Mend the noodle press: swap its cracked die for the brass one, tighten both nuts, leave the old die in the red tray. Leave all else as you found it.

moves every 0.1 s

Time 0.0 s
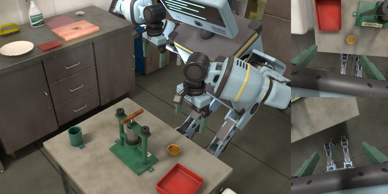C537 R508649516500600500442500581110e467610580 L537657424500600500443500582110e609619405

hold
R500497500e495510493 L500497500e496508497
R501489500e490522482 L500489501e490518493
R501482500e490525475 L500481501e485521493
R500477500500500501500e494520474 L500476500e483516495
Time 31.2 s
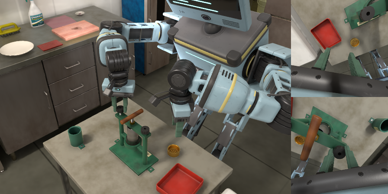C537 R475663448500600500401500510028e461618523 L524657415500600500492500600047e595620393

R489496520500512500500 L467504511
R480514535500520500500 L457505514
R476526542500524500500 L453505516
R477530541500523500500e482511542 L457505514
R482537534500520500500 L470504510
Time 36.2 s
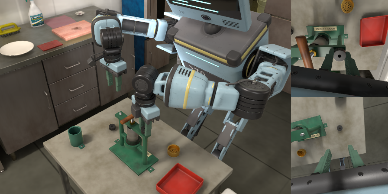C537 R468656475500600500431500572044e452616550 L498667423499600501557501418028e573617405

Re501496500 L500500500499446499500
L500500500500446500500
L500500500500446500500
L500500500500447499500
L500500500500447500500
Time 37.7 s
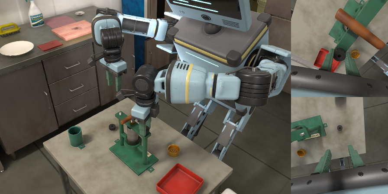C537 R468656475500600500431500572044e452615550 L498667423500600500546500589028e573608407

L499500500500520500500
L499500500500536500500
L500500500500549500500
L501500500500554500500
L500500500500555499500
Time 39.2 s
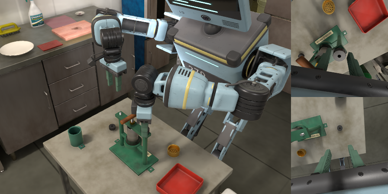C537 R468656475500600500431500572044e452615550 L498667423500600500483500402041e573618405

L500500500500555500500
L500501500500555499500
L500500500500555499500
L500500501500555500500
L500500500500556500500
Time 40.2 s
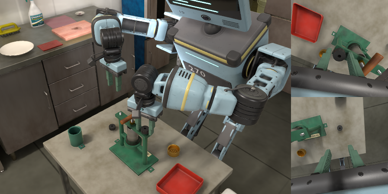C537 R468656475500600500431500572044e452615550 L498667423500600500415500552041e572622404

L500501500501556500500
L500500500500556500500
L500500500500555500500
L500500500500551500500
L500500500500532500500
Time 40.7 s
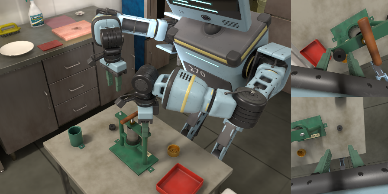C537 R468657475500600500431500572044e452615550 L498667423499600500499500600041e572624404

L500500500500512499500
hold
L500500500500500500500
hold
L500500500500498500460
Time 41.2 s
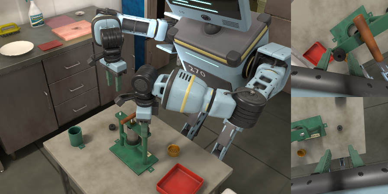C537 R468657475500600500431500572044e452615550 L498667423500600500509500600041e572624404

L500500500500491500500
L500500500500481500500
L500500500499465500500e502495500
L500500500499452500500
L500500500500446500500
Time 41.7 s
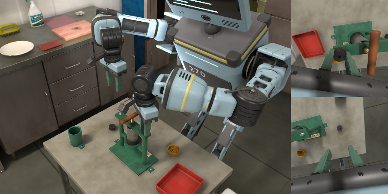C537 R468657475500600500431500572044e452615550 L498667423500600501453499588028e572623404

L500500500499445500500
L500500500499445500500
L500500500499445500500
L500500500499445500500e500493501
L500500500499444500500
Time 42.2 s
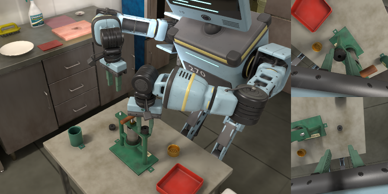C537 R468656475500600500431500572044e452615550 L498667423500600501400500505028e572621404

L500500500499444500500
L500500500499445500500
L500500500499445500500
L500500500499444500500
L499500500500444500500
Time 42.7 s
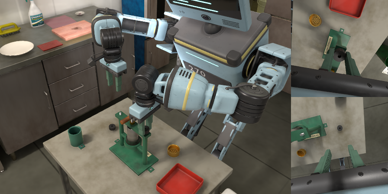C537 R468657475500600500431500572044e452615550 L498667423499600500444500417028e573620404

L499500500500445500500e500493502
L499500500500445500500
L499500500500445500500
L499500500500444500500
L499500500500444500500
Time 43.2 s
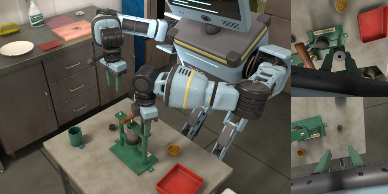C537 R468656475500600500431500572044e452615550 L498667423500600500542500409028e573617405

L499500499500445500500
L499500499500445500500e501491502
L499499499500444500500
L499499499500444500500
L499499499500444500500
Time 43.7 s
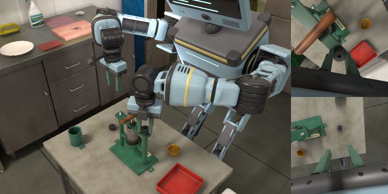C537 R468657475500600500431500572044e452615550 L498667423500600500599500489028e573613405

L500499499500445500500
L500499499500445500500
L500499499500444500500
L500499499500444500500
L500499499500448500500e501491503
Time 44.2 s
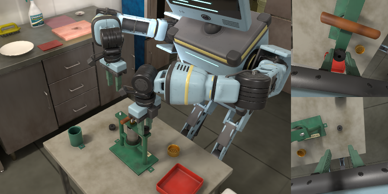C537 R468657475500600500431500572044e452615550 L498667423500600500561500579028e573610406

L500499499499467500500
hold
hold
hold
L500499499500509500513
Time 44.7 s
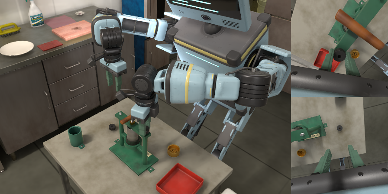C537 R468657475500600500431500572044e452615550 L498667423500600500545500589028e573609407

L500499499500520500500
L500499499499535500500
L500501500500548500500
L500501501500554500500
L500501500500556500500
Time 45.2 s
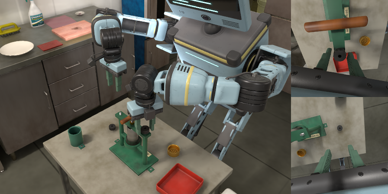C537 R468657475500600500431500572044e452615550 L498667423500600500595500531041e573612406

L500500500500556500500
L500500500500555500500e499504499
L500500500500555500500
L500500500500556500500
L500501500500555500500
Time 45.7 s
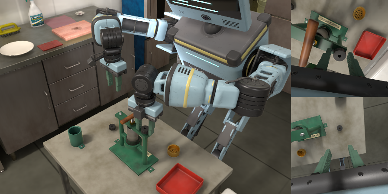C537 R468657475500600500431500572044e452615550 L498667423500600500575500434041e573615405

L500500500500555500500
L500500500500555500500
L500500500500555500500
L500500500500556500500e499502500
L500500500500556500500
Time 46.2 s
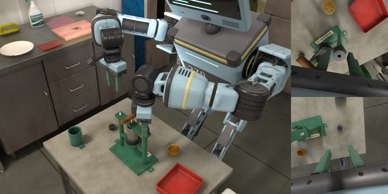C537 R468657475500600500431500572044e452615550 L498667423500600500483500402041e573618404

L500500500500555500500
L500500500500555500500
L500500500500555500500
L500500500500556500500
L500500501500556500500
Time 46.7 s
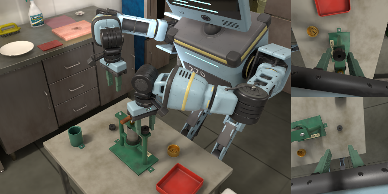C537 R468657475500600500431500572044e452615550 L498667423500600500407500464041e572621404

L500500500500555500500e500499500
L500501500500555500500
L500500500500555500500
L500501500500555499500
L500500500500556500500
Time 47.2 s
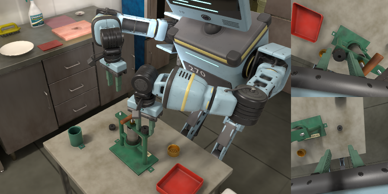C537 R468657475500600500431500572044e452615550 L498667423500600500421500561041e572622404

L500500500500556500500
L501500500500555500500
L500500500500555500500
L500500500500552500500
L500500500500533500500
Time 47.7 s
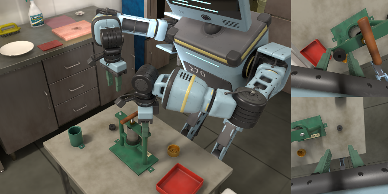C537 R468657475500600500431500572044e452615550 L498667423500600500499500600041e572624404

hold
hold
hold
L500500500500491500460
L500500500500480500500
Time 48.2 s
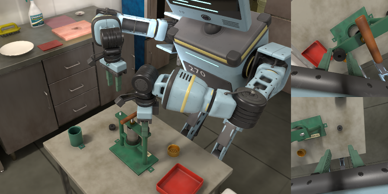C537 R468657475500600500431500572044e452615550 L498667423500600500500500600030e572624404

L500500500500465500500e499493501
L500500500500452500500
L500500500500446500500
L500500500500445500500
L500499500500444500500
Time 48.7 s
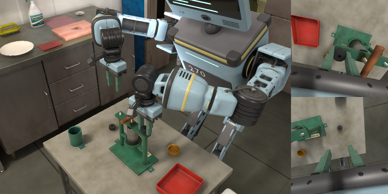C537 R468657475500600500431500572044e452615550 L498667423500600500422499562028e572622404

L500499500500444500500
L500500500500445500500
L500500500500445500500
L500499500500444500500
L500499500500444500500
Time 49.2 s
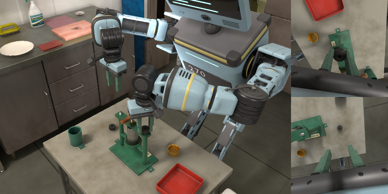C537 R468657475500600500431500572044e452615550 L498667423500600500403500474028e572621404

L500499500500445500500e500493501
L500499500500445500500
L500499500500445500500
L500499500500444500500
L500499500500444500500
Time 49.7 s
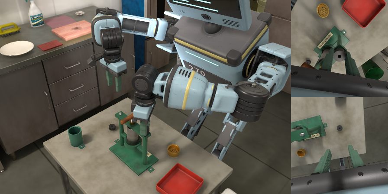C537 R468657475500600500431500572044e452614550 L498667423500600500482500402028e573619404

L500499500500445500500e499493502
L500499500500445500500
L500499500500444500500
L500499500500444500500
L500499500499445500500
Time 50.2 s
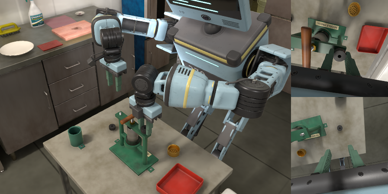C537 R468656475500600500431500572044e452615550 L498667423500600500575500434028e573616405

L500499500499445500500
L500499500500445500500e501492502
L500499499500444500500
L500499499499444500500
L500499499499445500500
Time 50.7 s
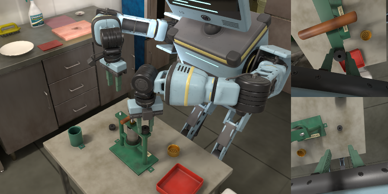C537 R468657475500600500431500572044e452615550 L498667423500600500596500530028e573613406

L500499499500445500500
L500499499499444500500e500489504
L500499499499448500500
L500499499499468500500
L500499499499488500500
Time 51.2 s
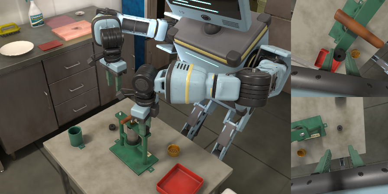C537 R468657475500600500431500572044e452615550 L498667423500600500547500588028e573609407

hold
hold
L500499499499509500513
L500499499499520500500
L500500500500535500500
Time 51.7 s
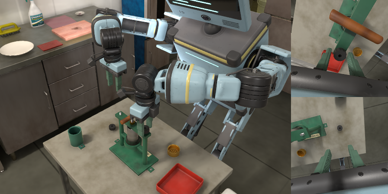C537 R468657475500600500431500572044e452615550 L498666423500600500561500579041e573609407

L500501501500547500500
L500500500500552500500
L500500500500552499500
L500500500500552499500
L500501501500553500500
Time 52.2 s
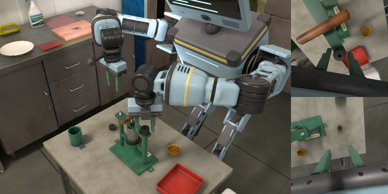C537 R468657475500600500431500572044e452615550 L498666423500600500600500495041e573613406

L500501500500553500500e500503499
L500500500500553500500
L500500500500553500500
L500501500500552500500
L500500500500552500500
